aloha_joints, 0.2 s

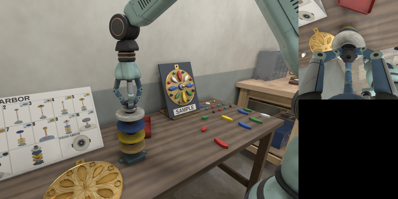R joints -30 17 97 -5 59 167, 416 238 251, 0 0 -100, -71 -71 0, 31, tips 0 -23 146, 21 13 145, -19 11 146. Torso joints 263. Base. Camera -69 425 440, 82 -46 -33, -49 -87 -1
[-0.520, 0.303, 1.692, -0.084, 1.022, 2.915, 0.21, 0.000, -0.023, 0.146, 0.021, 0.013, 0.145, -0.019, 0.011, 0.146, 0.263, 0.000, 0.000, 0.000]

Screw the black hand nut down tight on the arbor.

[-0.521, 0.301, 1.688, -0.085, 1.028, 2.914, 0.11, 0.000, -0.008, 0.139, 0.003, 0.001, 0.136, -0.002, -0.001, 0.136, 0.263, 0.000, 0.000, 0.000]
